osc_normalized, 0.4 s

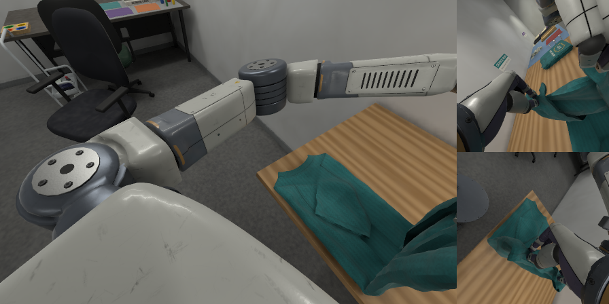R 358 -210 283, 11 -41 -90, 29 88 -37, 0, tips 13 36 124, 17 50 125, 7 45 63, -10 42 56, -22 42 51. L 509 -260 282, 6 -37 -93, 13 93 -36, 0, tips 14 -40 125, 16 -56 127, 6 -45 63, -10 -43 56, -22 -42 51. Base. Head 39 54. Camera 107 46 561, 45 37 -81, 63 -78 0

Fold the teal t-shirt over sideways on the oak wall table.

[0.066, 0.201, -0.162, -0.060, 0.011, -0.001, 1.00, 0.000, 0.000, 0.000, 0.000, 0.000, 0.000, 0.000, 0.000, 0.000, 0.000, 0.000, 0.000, 0.000, 0.000, 0.000, 0.068, 0.199, -0.164, -0.062, 0.019, 0.003, 1.00, 0.000, 0.000, 0.000, 0.000, 0.000, 0.000, 0.000, 0.000, 0.000, 0.000, 0.000, 0.000, 0.000, 0.000, 0.000, 0.000, 0.000, 0.000, 0.000, 0.000]
